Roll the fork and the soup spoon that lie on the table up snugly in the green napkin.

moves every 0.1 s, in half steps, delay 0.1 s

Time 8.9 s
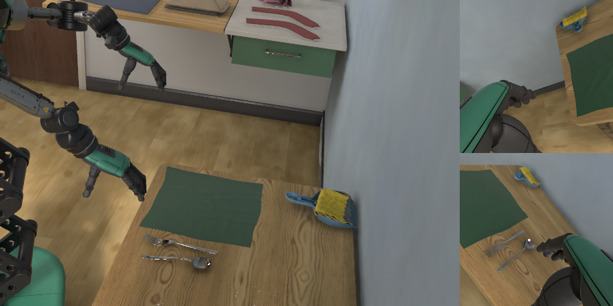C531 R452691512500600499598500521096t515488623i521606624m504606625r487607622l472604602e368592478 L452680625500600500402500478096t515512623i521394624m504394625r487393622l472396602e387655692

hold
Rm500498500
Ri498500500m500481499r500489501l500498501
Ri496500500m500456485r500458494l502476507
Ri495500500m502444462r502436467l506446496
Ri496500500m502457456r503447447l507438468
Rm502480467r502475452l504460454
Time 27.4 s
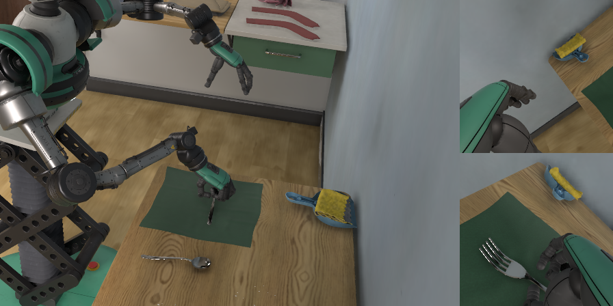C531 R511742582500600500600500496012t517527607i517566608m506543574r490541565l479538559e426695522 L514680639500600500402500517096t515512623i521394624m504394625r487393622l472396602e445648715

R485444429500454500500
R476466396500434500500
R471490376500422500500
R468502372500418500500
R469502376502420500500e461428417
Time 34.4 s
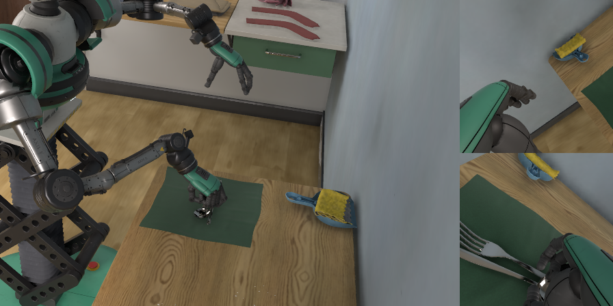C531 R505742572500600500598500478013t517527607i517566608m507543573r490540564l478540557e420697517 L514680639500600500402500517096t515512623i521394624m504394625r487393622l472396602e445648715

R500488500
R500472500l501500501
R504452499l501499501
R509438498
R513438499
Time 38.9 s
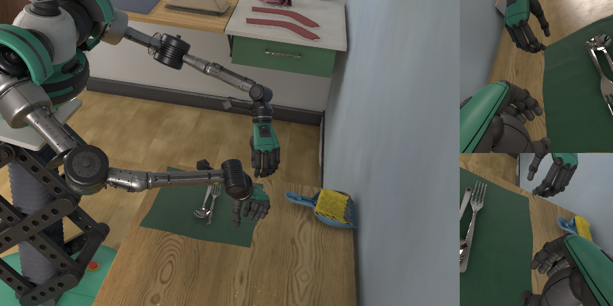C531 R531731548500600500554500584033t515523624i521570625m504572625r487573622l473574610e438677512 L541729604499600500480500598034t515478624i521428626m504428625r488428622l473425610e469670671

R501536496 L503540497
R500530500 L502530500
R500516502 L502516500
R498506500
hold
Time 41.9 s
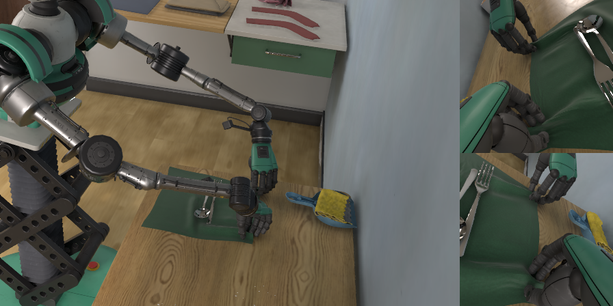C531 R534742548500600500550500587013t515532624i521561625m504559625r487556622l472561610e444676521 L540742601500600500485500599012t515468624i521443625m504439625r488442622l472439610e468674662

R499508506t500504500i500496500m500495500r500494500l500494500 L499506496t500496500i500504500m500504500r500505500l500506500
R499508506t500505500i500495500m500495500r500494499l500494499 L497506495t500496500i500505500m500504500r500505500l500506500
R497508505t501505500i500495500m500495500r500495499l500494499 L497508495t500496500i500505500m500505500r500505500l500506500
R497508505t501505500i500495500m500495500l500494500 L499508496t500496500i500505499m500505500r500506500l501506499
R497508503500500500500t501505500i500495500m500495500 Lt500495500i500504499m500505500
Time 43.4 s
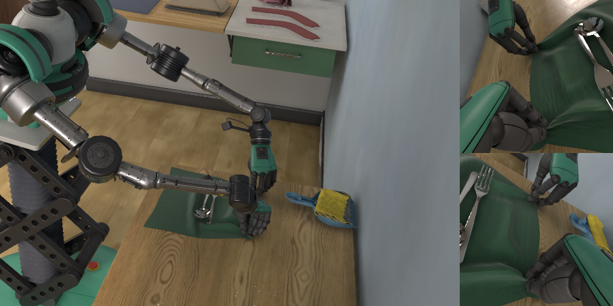C531 R534741550501600500550500587000t514540625i521552626m503549626r487547621l473549609e443676522 L540742599500600500485500599000t514461625i522451625m504449625r488453622l473451609e468674661

Rm502494497
hold
R497508497 L500506502
R486498499498500498500 L489496504501500496500
R473484502499500494500 L474484506499500494500
R460470503498500491500 L461470510498498491500
R449460507498500489500 L450462511498498489500
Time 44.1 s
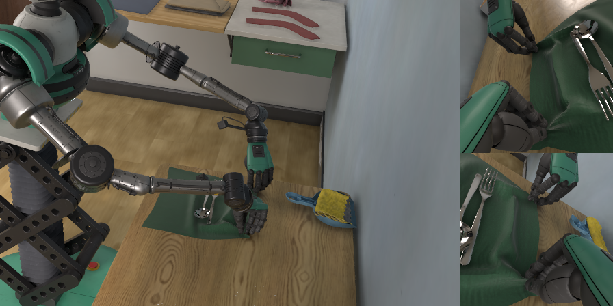C531 R530739551504600500549499587000t515540625i522552626m504549626r487547621l473549609e439679516 L537740600503600500485501599000t513461625i522451625m503450625r488453622l473451609e467676667

R441464509498500489500 L442466511498500489500
R439468509498500489500 L440472511496500489500
R436474510500500490500 L440478511498500491500
R434476512500500490500 L440480511498500491500
R432486509498500489500 L440488511496500489500
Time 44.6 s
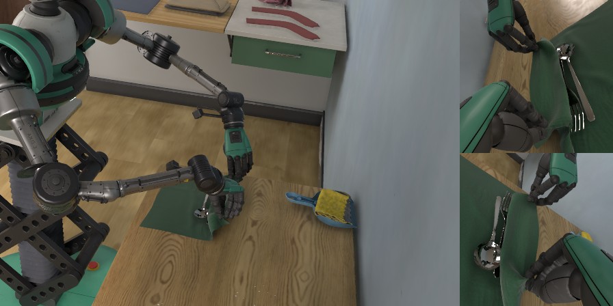C531 R515731553514599498549495587000t515540625i522552626m504549626r487547621l473549609e423683501 L522732602514599498485504599000t513461625i522451625m503450625r488453622l473451609e459676687

R432496509497500487500 L440498513497500487500
R432512511497500487500 L444510512499500485500e467492544
R436522512497500485500 L448520511497500485500
R442532509499500485500 L455528508497500487500
R451536507499500487500e453500483 L459534507497500487500
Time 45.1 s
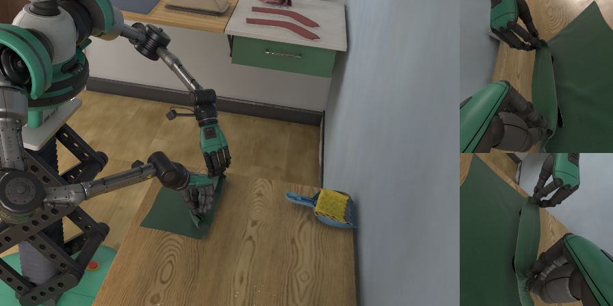C531 R498733556527596495548491587000t515540625i522552626m504549627r487547621l473549609e407684491 L507734605527596496485509599000t513461625i522451625m503449625r488453622l473451609e450674700

R462536506498500489500e466500488 L468534505498500489500
R472534504498500491500 L478532505500500492500
R485522503 L489520504499500496500
L496508501t503482494
hold
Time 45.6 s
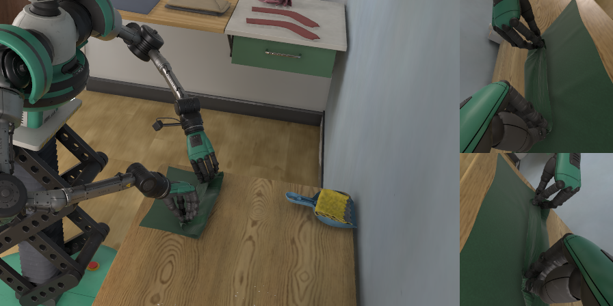C531 R490740558534594494547488587000t515540625i522552626m504549627r487547621l473549609e398685489 L501741606534594494486511598000t513461625i522451625m503449625r488453622l473451609e444677703

hold
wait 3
R498500500 L500498502
R496498499t501511496i498496498m500499498r500505501l498505501 L498498502t503489496i499503499m501499500r499495501l499495501
R496498499t500495499i499509500m499512499r500513501l498512501 L496498501t502504499i500489501m500488501r499484501l498484502
R496498501t500484499i499518500m500521499r500523501l500523500 L495498503t502516499i499481501m500481500r499477500l499477501
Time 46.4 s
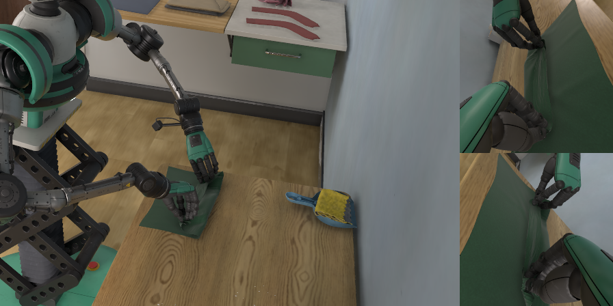C531 R490740558534594494547488587000t515541625i522553626m504550626r487549622l472551610e398685489 L501741606534594494486511598000t513461625i521450625m504448625r487451622l472449610e444677703

R496496501t500480500i499520500m500520500r500517500 L496496501t502519500i499478499m500482500r500480500l500482500
R494494501i500514499r500511499 L494494501500502500500r501488499l501491499
R487482503501494504500t500493500m500505500r500506499l501506499 L487482503501506504500t500507500i500493499l501495499
R479470503499486512500i500501500 L478470505504512509500l501497499
R465464502498476518500l500502500 L463464510509520516500
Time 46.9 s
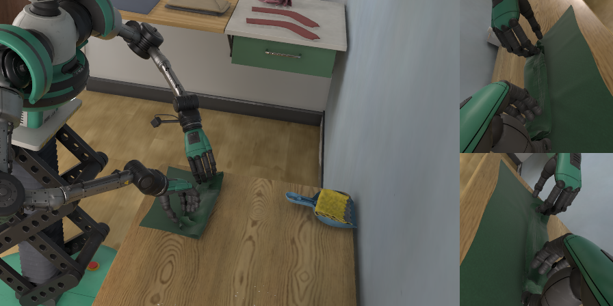C531 R488738558533594495546489588035t515522624i521572625m504572626r487569621l472573609e397683488 L499739607533594494488510599035t515478624i521428625m504429625r487428622l472428610e443675705

R450468503499470524500 L449468517509526523500
R438482504498464528500 L435482524510532527500
R430496502499462531500 L428498529510534529500t500499500
R432512503500464529500 L428512529510532527500
R442524501498470526500 L439522523509526523500
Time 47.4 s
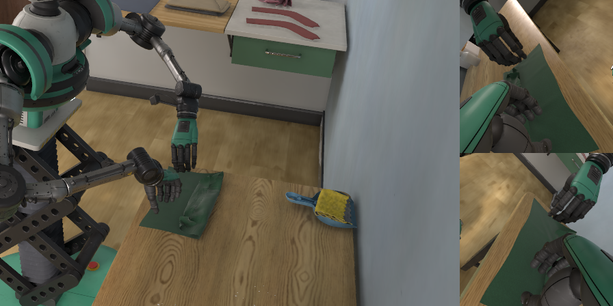C531 R472733559510599500519498598036t515522624i521572626m504572626r487572621l472575609e400676484 L483734612510599497514502599035t515479624i521428625m504428625r488428622l472426609e444668708

R463532502498480518500 L460532515507518516500
R484532500500490508500 L480534508504508509500
R494522501 L493522503
hold
hold
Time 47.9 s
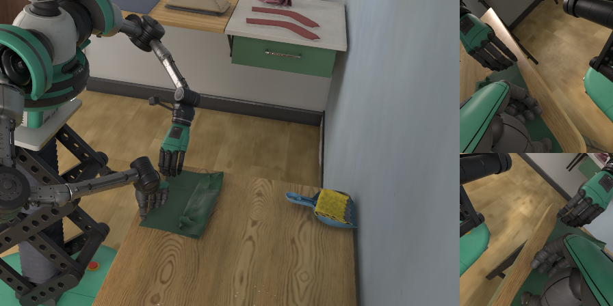C531 R465739559500600500506500600036t515522624i521572626m504572626r487572621l472575609e401678485 L475740615500600500524500597035t515478624i521428625m504428625r488428622l472426609e444670708

hold
R498502500 L500502500
R498506500 L500506498498496500500
R498508500 L500508498
R498508500 L500508498500496500500
R498508500 L500508498
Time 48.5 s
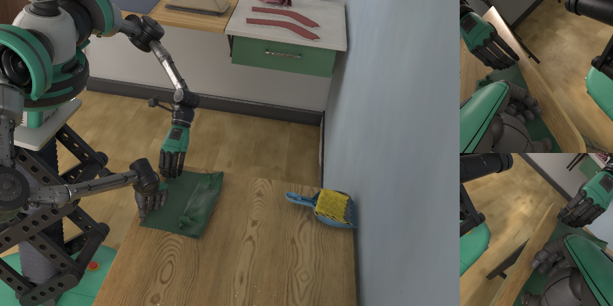C531 R464741559500600500506500600036t515522624i521572626m504572626r487572621l472575609e401679485 L475741615500600500522500598035t515478624i521428625m504428625r488428622l472426609e444670708

R500508500 L500508500
R500508500 L500508500
R500506500 L498508500
R500506500 Lt499500500m500499500
hold
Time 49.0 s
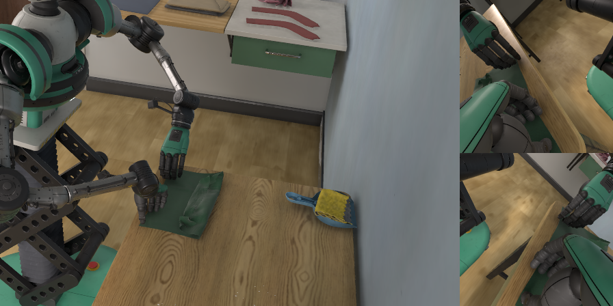C531 R464742559500600500506500600036t515521624i521572626m504572625r487572621l472575609e401679486 L475742615501600500521500598035t515478624i521428625m504429625r488428622l472426609e444671707

hold
Rt500505500i500494500m500495500r500496500l500495500 L500506500t500496500i500504500m500504500r500505500l500505500
R502506502 L500506498
R501504504i500493500m500495500r500496500l500495500 L499506496r500505500l500505500
R501506504t500504500i500493499m500494500r500496500l500495500 L499504494t500496500i500504500m500504500r500505500l500505500
R503506505t500504500i500493499m500495500r500496500l500495500 L499504494t500496500m500504500r500505500l500505500
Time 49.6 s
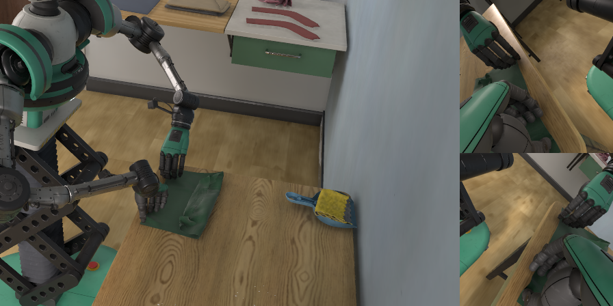C531 R464742560500600500506500600026t515526624i521566626m504567625r487568621l472569609e401679486 L475742614500600500521500598030t515477624i521432625m504432625r488433622l472431609e444671707

Ri500493500m500495500r500496500l500495500 L499506494t500496500i500504500m500504500r500505500l500505500
R501504504t500504500m500495500r500496500l500495500 L499506496t500495500i500504500m500504500r500505500l500505500
R501504504t500504500i500495500m500495500r500496500l500495500 L499504496i500504500m500504500r500505500l500505500
R501506504t500504500i500494500m500495500r500496500l500495500 L499504494t500494500i500504500m500504500r500505500l500505500
R501506504t500504500i500494500m500495500r500496500l501494500 L499506494t500494500i500504500m500504500r500505500l501505500
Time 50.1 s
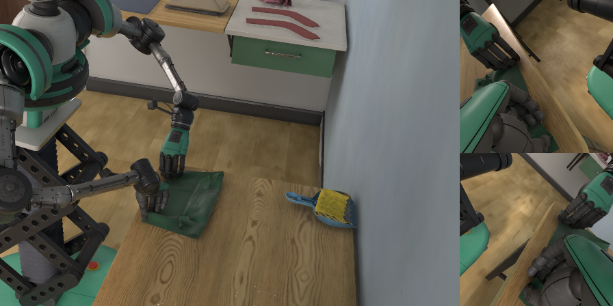C531 R465742561500600500506500600013t515531624i521557626m504559625r487562621l472561609e402680487 L475742613500600500521500598020t515473625i521438625m504438625r488441622l472439609e445672706

R501506504t500504500i500494500m500495500r500496500l501494500 L501504494t500494500i500504500m500505500r500505500l501505500
R501506504t500504500i500494499m500495500r500496500l500494500 L499506494t500494499i500504500m500505500r500506500l500505500
R501506504t500504500i500494498m500495500r500495500l500495500 L499504494t500493499i500504500m500505500r500506500l500505500
R501506504t500504500m500495500r500495500l500495500 L499504494t500494500i500504500m500505500r500506500l500505500
R501506504t500504500m500495500r500495500l500495500 L501504494i500504500m500505500r500505500l500505500
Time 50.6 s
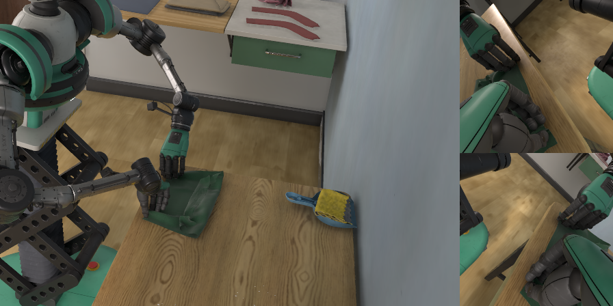C531 R465742562500600500506500600000t515536624i521549625m504552625r487555621l472553609e402681487 L475742611500600500521500598007t515466624i521444625m504445625r487449622l472446609e445672705

Rt500505500m500495500r500495500 L500506498t500496500i500504500m500505500
Rt500505500m500497500r500495500 Lt500494500i500505500m500505500
Rt500503499i500501500m500499499r500495500 Lt500493500i500505500m500505500
Rt501509497i499497499m500497498 Lt500493500i500505499
Rt501515495i499494498m501495498 Lt500491499i500505498
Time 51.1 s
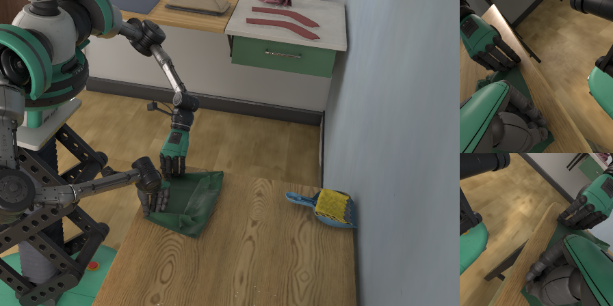C531 R465742563500600500506500600000t515538625i521549625m504548626r487548622l472549609e403681488 L475742611500600500521500598000t515463626i521448626m504451626r487453622l472451609e445673705

Rt502516495i499492498m501494498 Lt500490497m500503498
Lt501484494i499508497m501505497
Lt501480492i499511496m501506497
Rt501515494i499493497
Rt501516494i499493497
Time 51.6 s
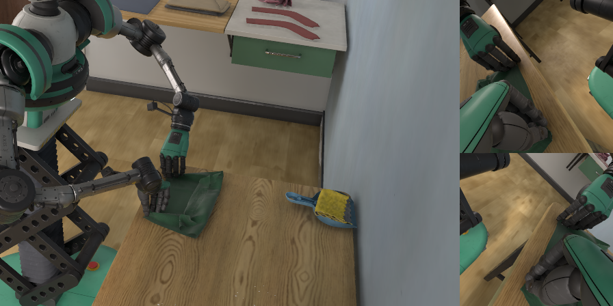C531 R466742563501600500506500600000t515540625i521548625m504548626r487547622l472549609e403681488 L475742611500600500521500598000t515462626i522449626m504451626r487453622l472451609e445673705

hold
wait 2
R507490495499502504500 L511488498499498504500
R520472494500504508500 L523470497501496506500
R534458493502506511500 L539454492502494509500
R543454491502510511500 L547450490504492511500
